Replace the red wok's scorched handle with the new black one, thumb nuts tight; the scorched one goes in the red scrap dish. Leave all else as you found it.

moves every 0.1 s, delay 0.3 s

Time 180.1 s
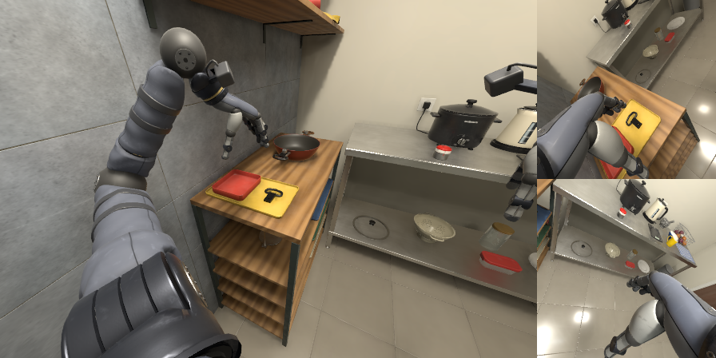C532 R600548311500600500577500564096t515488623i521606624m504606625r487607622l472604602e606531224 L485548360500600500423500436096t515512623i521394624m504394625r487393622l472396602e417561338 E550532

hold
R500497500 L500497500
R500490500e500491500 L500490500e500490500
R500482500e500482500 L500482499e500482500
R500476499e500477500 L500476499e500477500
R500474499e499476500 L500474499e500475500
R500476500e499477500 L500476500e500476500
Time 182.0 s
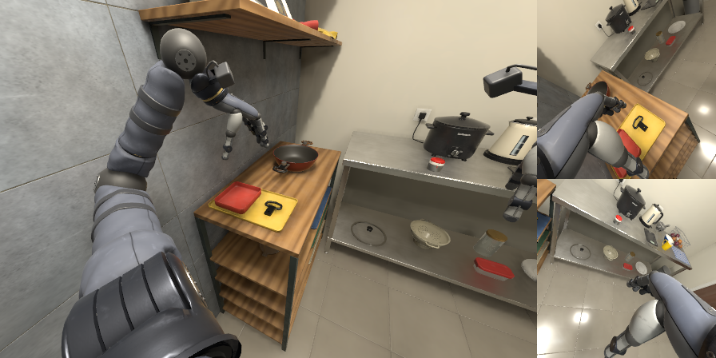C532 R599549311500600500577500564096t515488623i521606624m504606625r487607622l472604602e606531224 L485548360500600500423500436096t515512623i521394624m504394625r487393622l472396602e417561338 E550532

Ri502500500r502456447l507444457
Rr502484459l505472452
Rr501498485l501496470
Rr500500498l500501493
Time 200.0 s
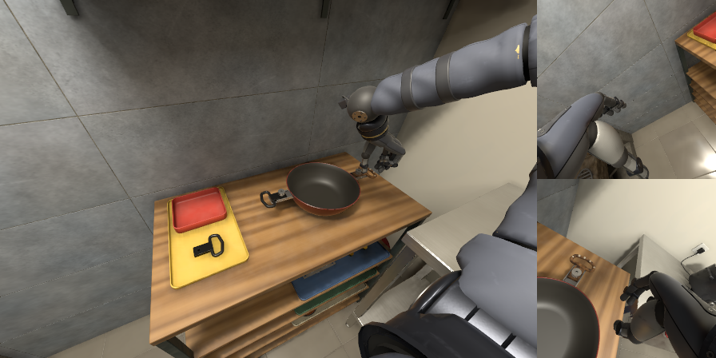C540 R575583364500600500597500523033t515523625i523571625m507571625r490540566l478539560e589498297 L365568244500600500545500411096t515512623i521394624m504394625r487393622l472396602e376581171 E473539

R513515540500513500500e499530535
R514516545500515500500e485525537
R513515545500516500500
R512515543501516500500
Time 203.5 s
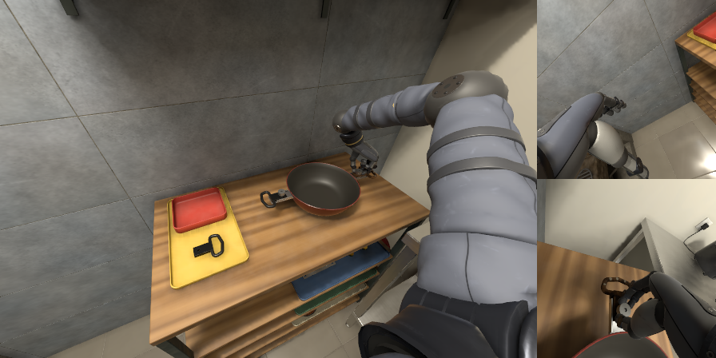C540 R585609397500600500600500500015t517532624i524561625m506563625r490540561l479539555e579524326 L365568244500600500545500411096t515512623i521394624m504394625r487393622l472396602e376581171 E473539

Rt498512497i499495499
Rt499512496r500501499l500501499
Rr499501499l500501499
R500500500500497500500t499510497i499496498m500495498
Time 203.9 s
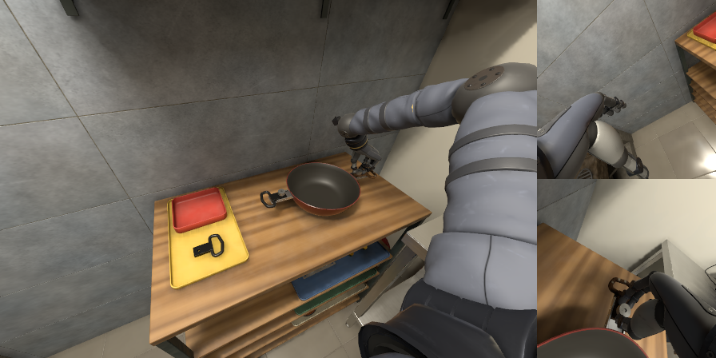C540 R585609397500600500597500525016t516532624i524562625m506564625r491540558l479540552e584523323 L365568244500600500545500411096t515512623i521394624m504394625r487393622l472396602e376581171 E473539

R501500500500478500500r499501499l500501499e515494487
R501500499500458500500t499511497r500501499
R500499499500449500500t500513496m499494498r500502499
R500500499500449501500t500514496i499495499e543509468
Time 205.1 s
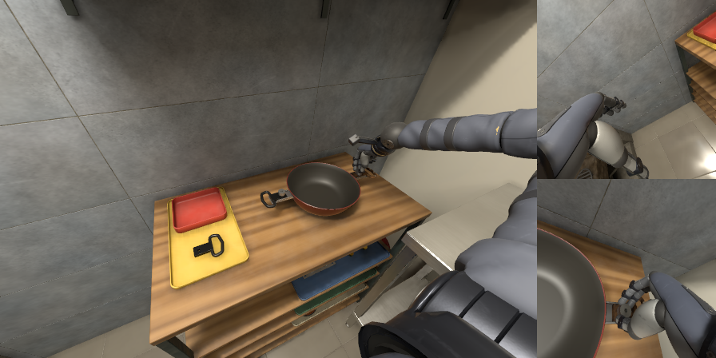C540 R585609396500600500502500600015t515532624i524561625m506564625r490543556l478542551e610530302 L365568244500600500545500411096t515512623i521394624m504394625r487393622l472396602e376581171 E473539

R501500500500470499500t499511497i499496499m500494498
R501500499500470499500
R501500499500469500500t499513496m500493497
R501500500500467500500t500514496i499494499m500492497
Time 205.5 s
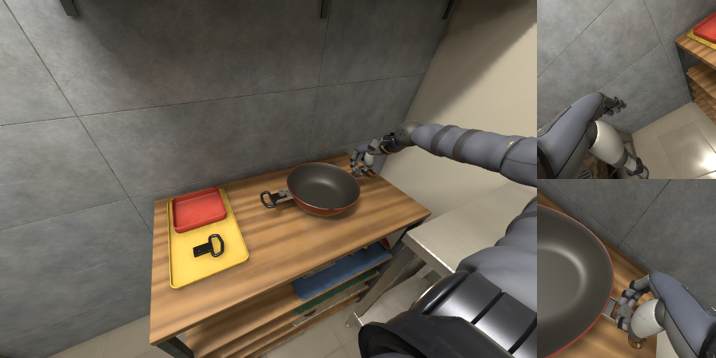C540 R585609396499600500454500589016t515532624i524561625m506564625r490543556l478542551e616547301 L365568244500600500545500411096t515512623i521394624m504394625r487393622l472396602e375581171 E473539

R500500500500468500500t499509498i499496499m500495498
R499500501500478500500t500503499i500499499m500498499
R499500501500492500500t500499500i500501500m500501500
R500500500500512499500t500498500i500503500m500503500e511506488
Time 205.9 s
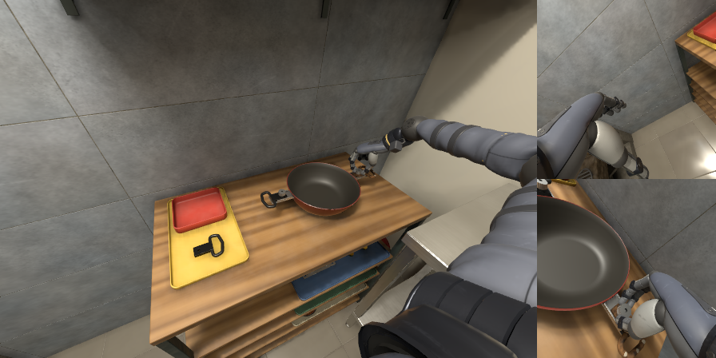C540 R585609396500600500418500557016t515532624i524561625m506564625r490543556l478542551e609544310 L365568244500600500545500411096t515512623i521394624m504394625r487393622l472396602e376581171 E473539

R501500499500529499500t500497499i500504500m500504500
R501500499500535500500t500496500i500505500m500504500
R500500499500535500500t500495500i500506500m500505500r500499502l500498504
R498501500500535500500m500503500r500498506l500499503
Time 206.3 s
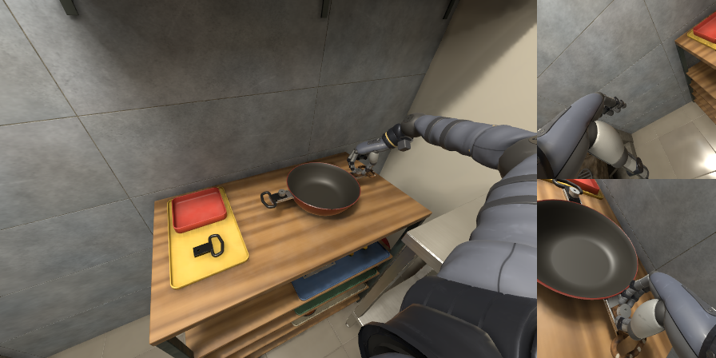C540 R585609396501600499415501553019t515530624i524563625m506565625r490543556l478542551e610545309 L365568244500600500545500411096t515512623i521394624m504394625r487393622l472396602e376581171 E473539

R498501501501536500500m500501500r500499504l501498506
R500500502501538500500m500499500r500499503l501499504
R501499501500540499500t500499500r500498504l500500503
R501499500500541499500l500500502
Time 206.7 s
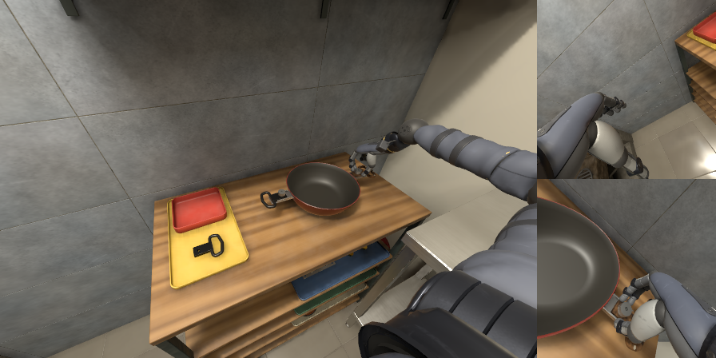C540 R585609396500600499454501589030t515525624i524569625m506571625r490542558l478540553e618555299 L365568244500600500545500411096t515512623i521394624m504394625r487393622l472396602e376581171 E473539

R500499501500542500500r500499503l500500502e488456516
R500499501500542500500r500500502
R500500500500545500500r500501501
R500499501500551500500r500501501
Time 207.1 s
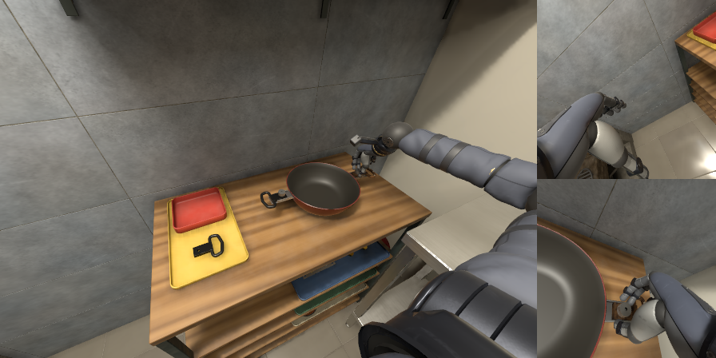C540 R585609396500600500512500599031t515524624i524570625m506570625r490539564l478540558e617555299 L365568244500600500545500411096t515512623i521394624m504394625r487393622l472396602e375581171 E473539

R500500501500554500500
R499500501500555500500
R500500501500555500500
R500499501500555500500m500499500
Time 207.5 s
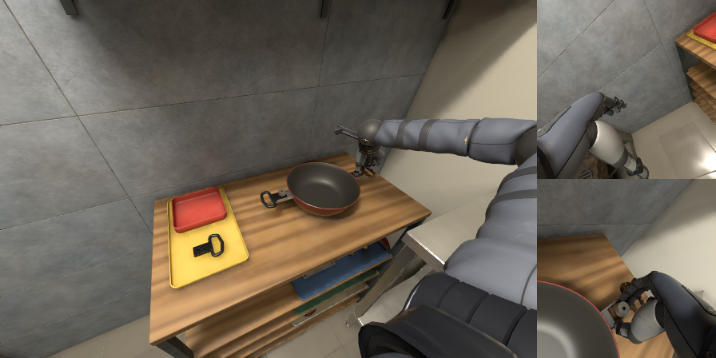C540 R585609396500600500580500561031t515524624i524570625m506570625r490540565l478539559e599532316 L365568244500600500545500411096t515512623i521394624m504394625r487393622l472396602e375580171 E473539

R500500500500541500500t500505500i500496500m500495500
R499500500500520500500
R501499499500506500500i500496500m500495500
Rt500504500i500496500m500495500
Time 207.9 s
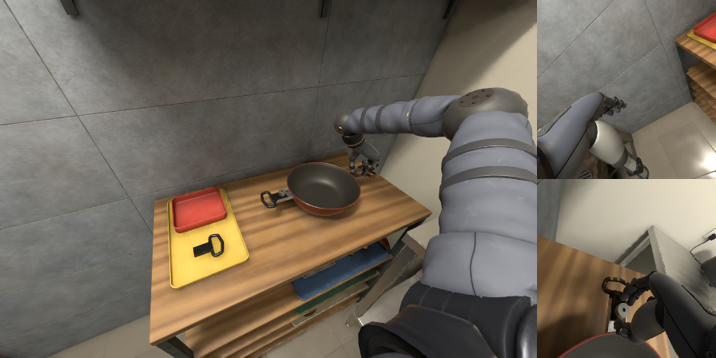C540 R585609397500600500600500491031t515524624i524570625m506570625r490540566l478539559e583532327 L365568244500600500545500411096t515512623i521394624m504394625r487393622l472396602e376580171 E473539

R501500500500500500500t500504500i500496500
Rt500499500i500501500m501500500
Rt500506498i499498499m500498499r500500499
R501500500500485500500t501512496i499495498m500495497r500500497l501500497
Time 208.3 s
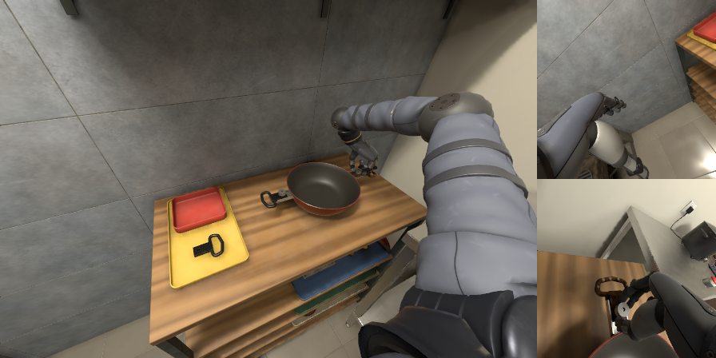C540 R585609396500600500596500473020t515529624i524565625m506563625r490540566l478539559e579534330 L365568244500600500545500411096t515512623i521394624m504394625r487393622l472396602e375580171 E473539

R502499500500463500500t502516495i499492498m499493497
R503499499500450501500t501512497i499495499m500495498r500500497
R503499499500446501500t501513496i499494499m500494498r500500497l501501498
R502499499501445500500t500515496m500494498l501501498
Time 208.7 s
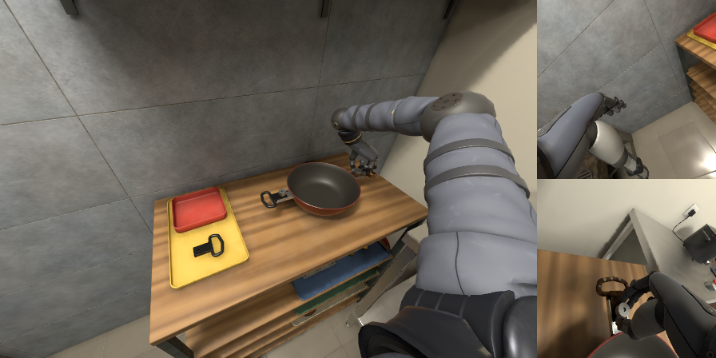C540 R585609396500600500599500490017t515531624i523564625m506562625r490540564l479539558e585531326 L365568244500600500545500411096t515512623i521394624m504394625r487393622l472396602e376580171 E473539

R501500500501445500500t500515495i499493498r500500497l500500498
R501500500500448500500t499516495i499492498m500493498r500500497l500500498
R501499501500453500500l500500498
R500500501501457500500
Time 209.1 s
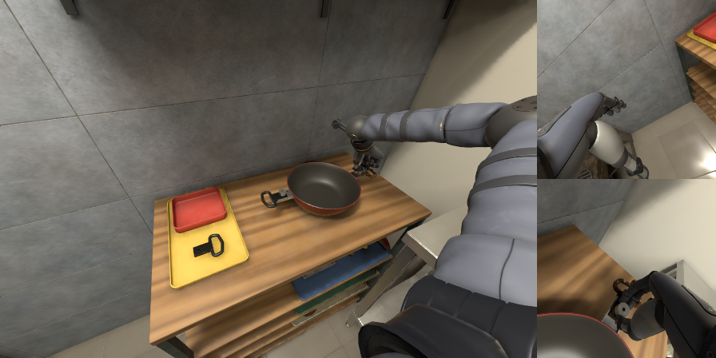C540 R586609396500600500582500558016t516531624i523563625m506561625r490540561l479540555e601532315 L365568244500600500545500411096t515512623i521394624m504394625r487393622l472396602e376580171 E473539

R500500501501459500500r500501498l500501498
R500500501500459500500e508536489
R499500500500460500500
R500500500500463500500r499501499l500501499
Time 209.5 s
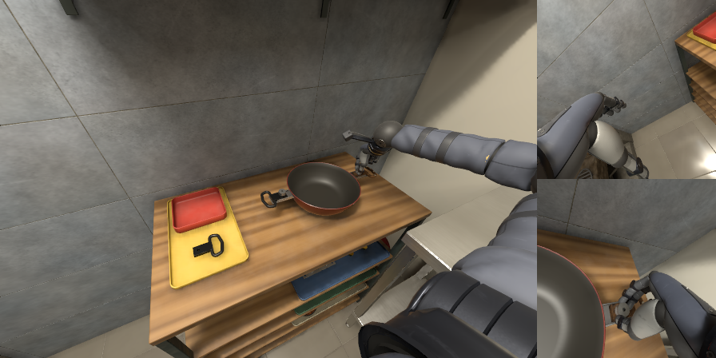C540 R586609397500600500515500599016t515531624i523563625m506561625r490540558l479540553e618556299 L365568244500600500545500411096t515512623i521394624m504394625r487393622l472396602e375580171 E473539

R500500500500465500500e494469511
R500500500500465499500
R499500500500464499500m499492496r500502499
R499500500500464500500
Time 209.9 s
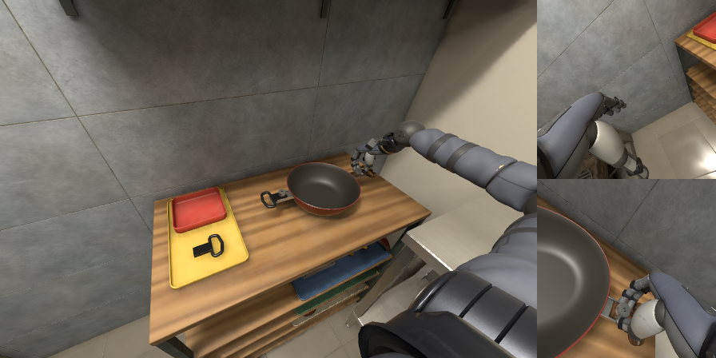C540 R586609397500600500458500591016t515531624i523563625m506562625r490541556l478542551e617553300 L365568244500600500545500411096t515512623i521394624m504394625r487393622l472396602e375581171 E473539

R498500500500467501500t500511497i499495499m500495498r500501500
R498500500500478501500t500503500i500499500m501499500r500499500
R498500500500493500500t500499500i500501500m501501501
R499500499500514500500t500499500i500503500m500503501r500499500
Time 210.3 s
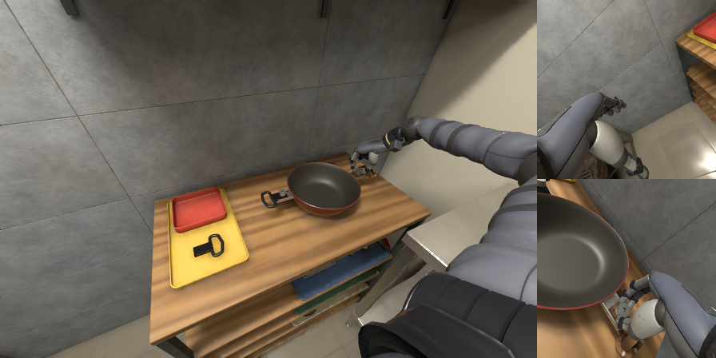C540 R586609397501600500422501562016t515531624i523563625m506561625r490543556l478542551e611545308 L365568244500600500545500411096t515512623i521394624m504394625r487393622l472396602e376581171 E473539

R500500499500531500500t500498499i500504500m500504500
R500500499500537500500t500497500i500505500m500506500r500500501l500500501
R499500499500535500500t501494500i500504500m500507499r500499504l500499501
R498500500500533500500t500496500i500503500m500505500r500499503l501498505e515530482
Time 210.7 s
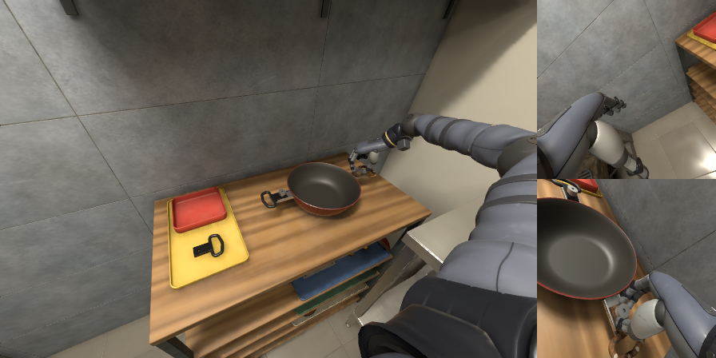C540 R586609397500600500416501554020t514529624i523564625m507562626r490542556l478542551e609544310 L365568244500600500545500411096t515512623i521394624m504394625r487393622l472396602e376581171 E473539

R498500501500533500500m500502500r500499506l500499503
R500500501500536500500l501498506
R501498501501539500500
R501498500501540499500r500500502l501499504e495471508
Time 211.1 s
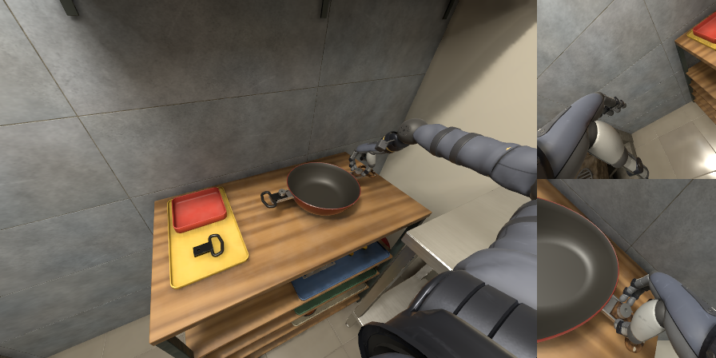C540 R585609396500600499455501589030t515524624i523569625m506570625r490541559l478541552e617553300 L365568244500600500545500411096t515512623i521394624m504394625r487393622l472396602e376581171 E473539

R501499500500540499500r500500502
R500500500500540500500r500500502
R499500500500544501500r500500502l500500501
R500500500500550500500
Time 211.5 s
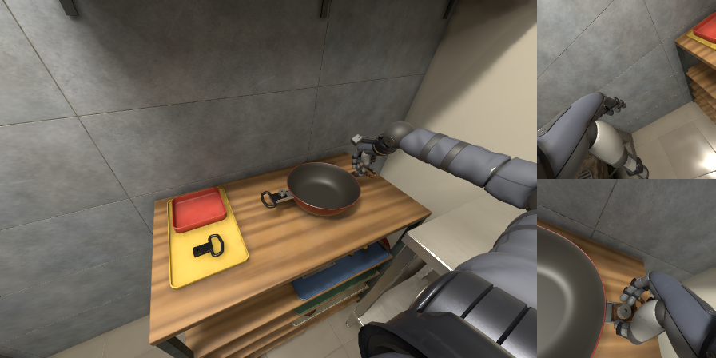C540 R585609397500600500510500599031t515524624i523570625m507570626r490540563l479539558e617554299 L365568244500600500545500411096t515512623i521394624m504394625r487393622l472396602e375581171 E473539

R500500501500553500500
R499500501500554500500
R499499500500555500500
R500499500500555500500
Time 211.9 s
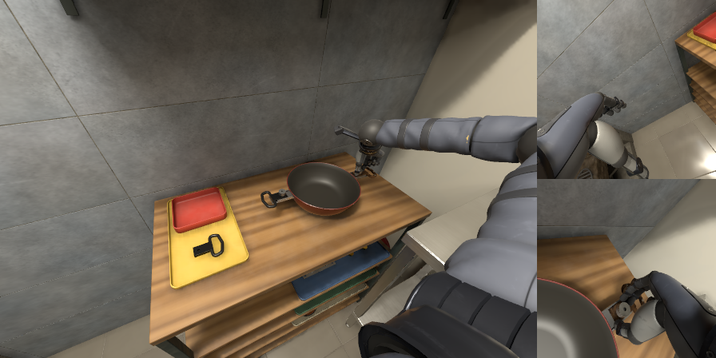C540 R585609397500600500577500564031t515524624i523570625m507570626r490540566l479539560e599531316 L365568244500600500545500411096t515512623i521394624m504394625r487393622l472396602e375581171 E473539

R500500500500545500500t500504501i500495500m500494500
R500500500500524500500
R501499500500508500500t500504500i500495500m500494500
Rt500506500i500495500m500496500
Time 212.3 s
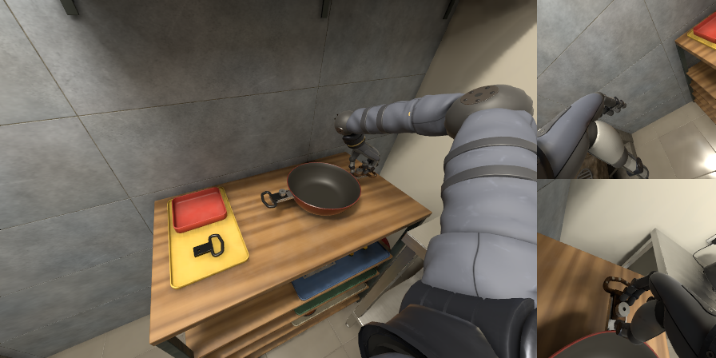C540 R585609397500600500599500487031t515524624i523570625m507570626r490540566l479539560e580532329 L365568244500600500545500411096t515512623i521394624m504394625r487393622l472396602e376581171 E473539

Rt500504499i500498499m500498499
R499500500500500500500t501509498i499496499m500496498r500500498l500501498
Rt502514495i499493497m499494496r500500497l501500497
Rt502515495i499492497m499493497
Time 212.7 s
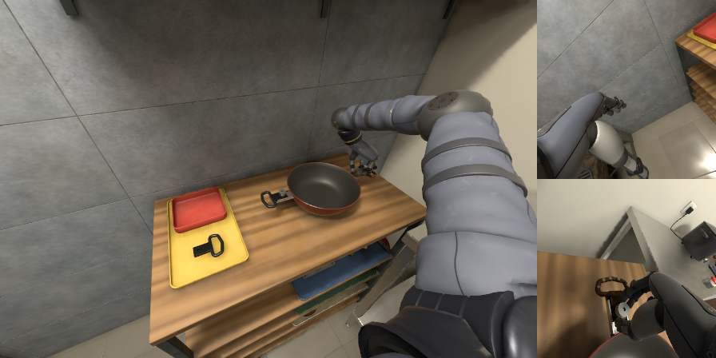C540 R585609397500600500596500473021t515528625i524565626m507564626r490540566l479539560e578533330 L365568244500600500545500411096t515512623i521394624m504394625r487393622l472396602e375581171 E473539

R501499500500489500500t502515495i499490497m499492497r500500497l501501497
R502499500500468500500t502514496m500493498r500500497l501500497
R503499499500452501500t501509497i499492498m500496499
R502499498500446501500t500510497r500500497l500500498
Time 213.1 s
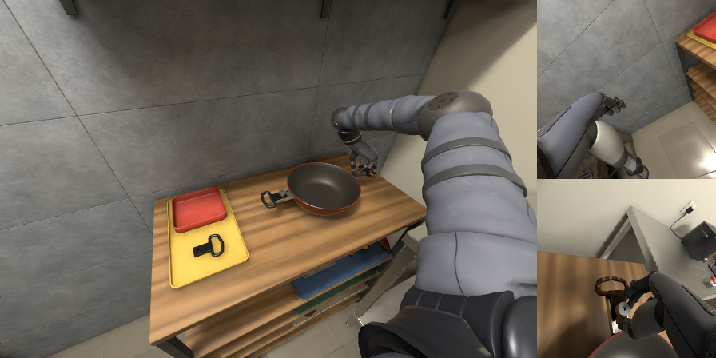C540 R585609396500600500597500475016t515532623i524564625m506562624r490540563l479539557e580532329 L365568244500600500545500411096t515512623i521394624m504394625r487393622l472396602e376581171 E473539

R501499498500445500500t500513496l500500498
R501500499501445500500t500515496i498491498m500496499r500501497l500500498
R500500500501448500500t500515495m500495498l500501498
R500499500500454500500i498490497
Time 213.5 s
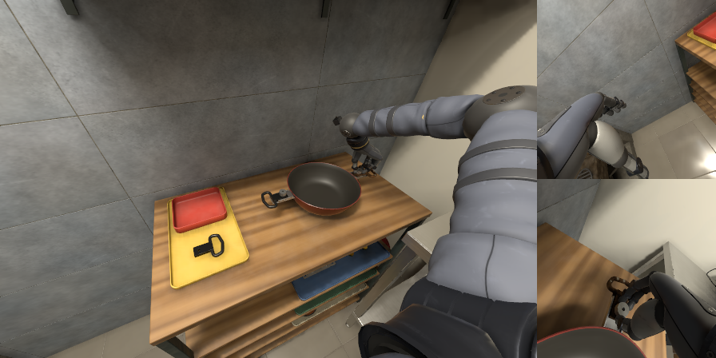C540 R586609396500600499589500545016t516531624i524564625m506560624r490540560l479540554e599531315 L365568244500600500545500411096t515512623i521394624m504394625r487393622l472396602e375581171 E473539

R501500500500458500500r499501499e529553473
R499500500500460500500t500513496l500501499
R499500500500461500500t500509498i499492498m500497499r499501499
R499500500500461500500t501511497i499491498m500496499r500501499l500501499e503525494
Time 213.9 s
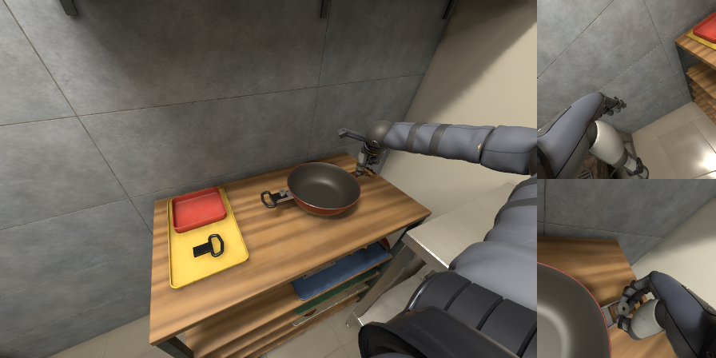C540 R586609396500600500541500591015t515532624i523564626m506561625r490541557l479540552e613542304 L365568244500600500545500411096t515512623i521394624m504394625r487393622l472396602e375581171 E473539

R499500499500462500500t502513496i499491497m500495498
R499500499500464500500t502516495i499490497m500494498r500501499e498471507
R500500499500465500500e492462513
R500500500500465499500e486470519
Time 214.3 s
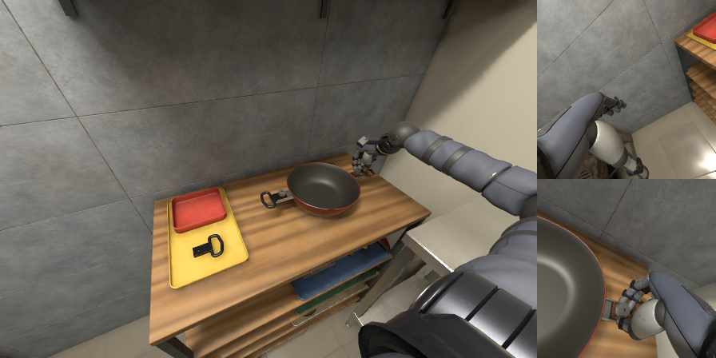C540 R586609397500600500483500598016t514531624i523563625m506561625r490542556l478541551e618561298 L365568244500600500545500411096t515512623i521394624m504394625r487393622l472396602e375581171 E473539

R499500500500464500500r500501500
R499500500500464500500t502514496i498491497m500495498
R498500501500473500500t501506498i499496499m500498499
R498500500500487501500t500499500i500501500m500501500r500499500
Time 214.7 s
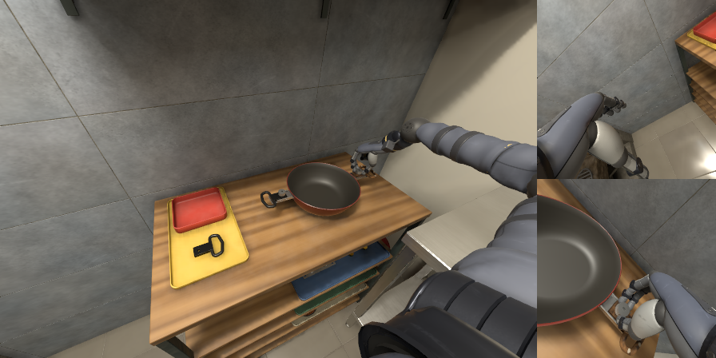C540 R586609396501600500430501571015t514532624i524563625m506560625r490543556l478542551e613547306 L365568244500600500545500411096t515512623i521394624m504394625r487393622l472396602e376581171 E473539

R499500499500507500500t499499500i500502500m500502500
R500500499500525499500t500498500i500504500m500504500
R500500499500535500500t500497500i500504500m500505500
R499500499500536501500t501495500i500505500m500507500r500499502l500499501
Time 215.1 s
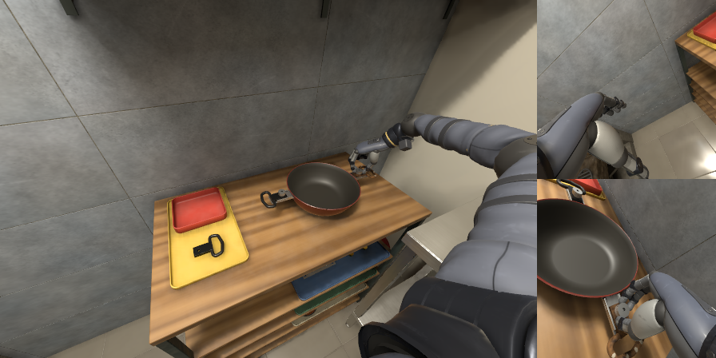C540 R586609397500600500412500547018t514529624i524564625m505561625r490543556l478542551e609545310 L365568244500600500545500411096t515512623i521394624m504394625r487393622l472396602e376581171 E473539

R498500500500535500500r500499506l501498505
R498500501500534500500i500502500r500499506l500499504
R499499501501536500500m501502500r500499504l500499503
R501499501501539499500r500500502l501498503
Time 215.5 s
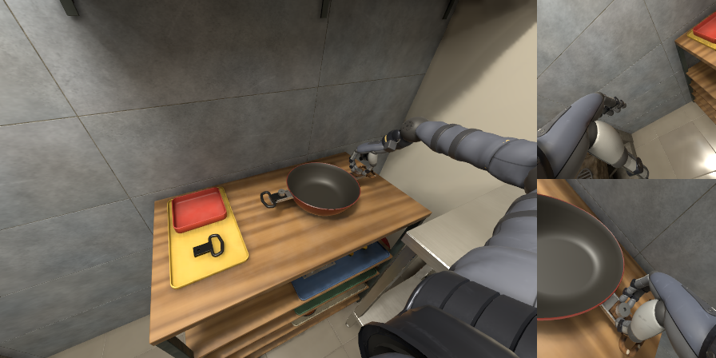C540 R586609396500600499445501584027t514526624i524569625m506567625r490542557l478541551e617553300 L365568244500600500545500411096t515512623i521394624m504394625r487393622l472396602e375581171 E473539

R502499501500541499500r500500502l501498503
R501499500500542500500r500501503e490455515
R500499500500542500500r500500502l500500502
R499501500500544500500r500500502
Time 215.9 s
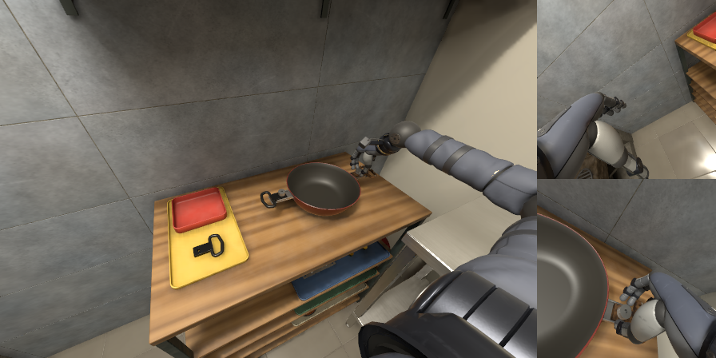C540 R585609397500600500499500600031t514524624i524570625m506570625r490541562l479539556e617555299 L365568244500600500545500411096t515512623i521394624m504394625r487393622l472396602e375581171 E473539

R500500501500550500500
R500500501500554500500l500501501
R499499501500555500500
R499499500500555500500
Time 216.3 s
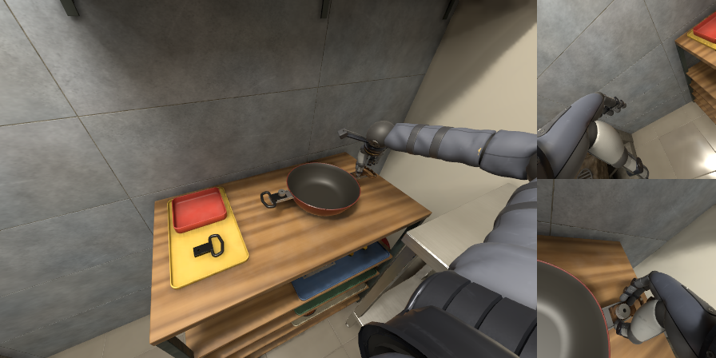C540 R585609396500600500561500579031t514524624i524570625m506570625r490541565l479538559e606535311 L365568244500600500545500411096t515512623i521394624m504394625r487393622l472396602e376581171 E473539

R500499500500555500500
R500500500500546500500t501504500i500495500m500496500
R499500500500526500500
R500499500500510500500t501504500i500495500
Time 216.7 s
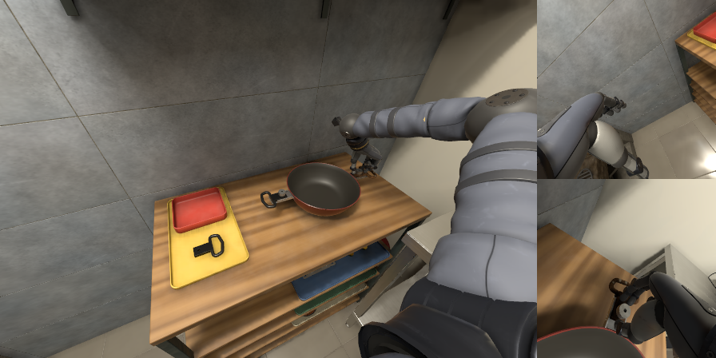C540 R585609396500600500600500508031t514524624i524570625m506570625r490541566l479539559e585531326 L365568244500600500545500411096t515512623i521394624m504394625r487393622l472396602e376581171 E473539

Rt500504500i500495500m500496500
Rm500496500
Rt500503501m500496501
Rt500501500m499500500
